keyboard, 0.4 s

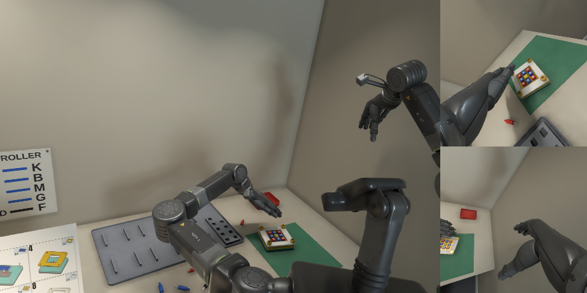R 499 305 945, 0 100 0, 14 0 99, 96, tips 15 -12 123, 21 106 124, 4 106 125, -13 107 122, -28 104 102. L 209 716 1006, 0 100 0, -97 0 -24, 27, tips 59 -103 74, 26 -139 102, 4 -150 106, -17 -139 104, -42 -114 93. Base. Camera 1599, 4 39 92, 99 -10 0

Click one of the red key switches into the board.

L> x27 thumb -19 45 13 index -9 92 27 middle 1 101 -29 ring 6 93 -22 little 18 68 -8
